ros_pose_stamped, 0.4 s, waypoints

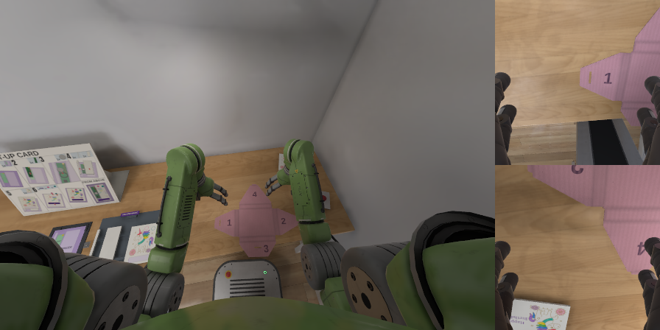R 426 -178 115, 0 0 -100, -2 100 0, 126, tips 18 -74 147, 18 74 147, -18 74 147, -18 -74 147. L 365 144 174, 0 0 -100, 0 -100 0, 126, tips 18 74 147, 18 -74 147, -18 -74 147, -18 74 147. Base. Head -2 55. Camera 103 -3 769, 57 -2 -82, -4 -100 0
right_pose: {position: {x: 0.4255, y: -0.1782, z: 0.1151}, orientation: {x: 0.010, y: -1.000, z: 0.000, w: 0.001}}
right_gripper: {position: 0.1261}
right_thumb: {thumb_x: 0.0184, thumb_y: -0.0738, thumb_z: 0.1467}
right_index: {index_x: 0.0184, index_y: 0.0737, index_z: 0.1467}
right_middle: {middle_x: -0.0184, middle_y: 0.0737, middle_z: 0.1467}
right_ring: {ring_x: -0.0184, ring_y: -0.0736, ring_z: 0.1467}
left_pose: {position: {x: 0.3648, y: 0.1439, z: 0.1737}, orientation: {x: 1.000, y: -0.001, z: 0.001, w: 0.001}}
left_gripper: {position: 0.1261}
left_thumb: {thumb_x: 0.0184, thumb_y: 0.0738, thumb_z: 0.1466}
left_index: {index_x: 0.0184, index_y: -0.0738, index_z: 0.1466}
left_middle: {middle_x: -0.0184, middle_y: -0.0738, middle_z: 0.1466}
left_ring: {ring_x: -0.0184, ring_y: 0.0738, ring_z: 0.1466}
base: {forward: 0.0000, left: 0.0000, turn_left: 0.000}
head: {pan: -0.043, tilt: 0.959}

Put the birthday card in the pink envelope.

right_pose: {position: {x: 0.5002, y: -0.2263, z: 0.0874}, orientation: {x: 0.260, y: -0.965, z: -0.001, w: 0.002}}
left_pose: {position: {x: 0.4350, y: 0.1501, z: 0.1285}, orientation: {x: 1.000, y: 0.000, z: -0.002, w: 0.015}}
left_gripper: {position: 0.0987}
left_thumb: {thumb_x: 0.0184, thumb_y: 0.0582, thumb_z: 0.1469}
left_index: {index_x: 0.0184, index_y: -0.0546, index_z: 0.1470}
left_middle: {middle_x: -0.0184, middle_y: -0.0546, middle_z: 0.1470}
left_ring: {ring_x: -0.0184, ring_y: 0.0546, ring_z: 0.1470}
base: {forward: -0.0002, left: 0.0001, turn_left: 0.000}
head: {pan: -0.043, tilt: 0.957}
